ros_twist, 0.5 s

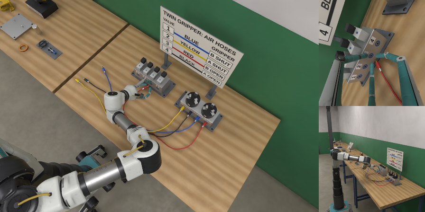R 702 -39 937, 81 0 -59, -59 0 -81, 29, tips 0 -21 200, 18 10 200, -18 10 200. Camera 319 -464 1998, 29 25 -92, 67 -74 1

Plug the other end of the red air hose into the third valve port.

twist: {linear: {x: -0.049, y: 0.032, z: -0.017}, angular: {x: 0.01, y: 0.04, z: -0.43}}
gripper: {position: 0.044}
thumb: {thumb_x: 0.000, thumb_y: -0.003, thumb_z: 0.000}
index: {index_x: 0.003, index_y: 0.001, index_z: 0.000}
middle: {middle_x: -0.004, middle_y: 0.002, middle_z: 0.000}
